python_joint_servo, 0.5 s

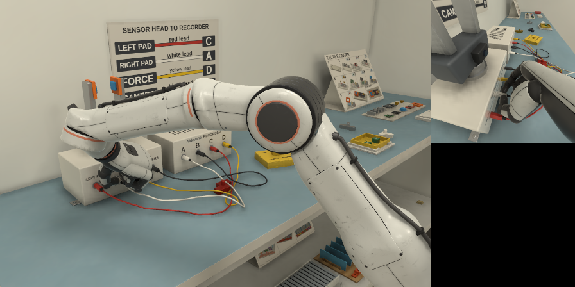R joints -8 32 74 -70 84 120, 790 -73 43, 53 -10 -84, -32 -94 -9, 0, tips 21 53 154, 26 80 157, 9 64 89, -14 61 80, -31 59 72. Torso joints 356. Base. Camera 82 531 488, 51 -79 -35, -84 -54 -1
arm.servo_j([-0.137, 0.566, 1.293, -1.218, 1.457, 2.092])
arm.gripper.move(0.000)
arm.move_thumb(0.021, 0.053, 0.154)
arm.move_index(0.026, 0.080, 0.157)
arm.move_middle(0.009, 0.064, 0.089)
arm.move_ring(-0.014, 0.061, 0.080)
arm.move_little(-0.031, 0.059, 0.072)
torso.move(0.356)
base.move(0.000, 0.000, 0.000)

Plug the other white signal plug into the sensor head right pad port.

arm.servo_j([-0.140, 0.548, 1.319, -1.219, 1.450, 2.099])
arm.move_thumb(0.027, 0.073, 0.144)
arm.move_index(0.030, 0.060, 0.145)
arm.move_ring(-0.014, 0.061, 0.079)
arm.move_little(-0.031, 0.060, 0.072)
base.move(0.001, 0.000, 0.000)
